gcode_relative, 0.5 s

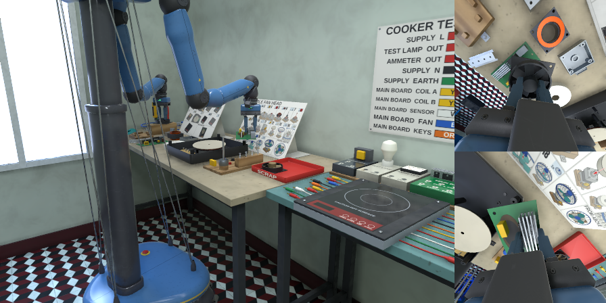R 479 -256 142, -1 1 -100, 65 -76 -1, 32. L 440 398 156, -2 -1 -100, 46 -89 0, 31. Base. Camera -730 -1200 412, 72 65 -24, 67 -74 -2

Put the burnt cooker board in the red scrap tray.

T1 G91 G1 X-29.5 Y-131.3 Z-10.2 A0.2 B-1.1 C-21.6 S20.6
T2 G91 G1 X0.0 Y0.0 Z0.0 A0.0 B0.0 C0.0 S19.9
